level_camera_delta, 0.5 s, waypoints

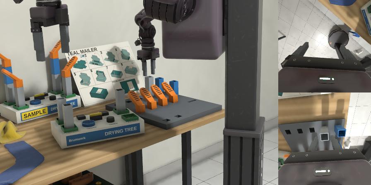R 29 472 2101, 0 100 0, 75 0 66, 43. L -233 183 1111, 0 100 0, 36 0 93, 110. Base. Camera 616, -1 26 96, 100 4 0

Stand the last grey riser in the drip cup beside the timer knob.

R499547500 L500500500 B500500500
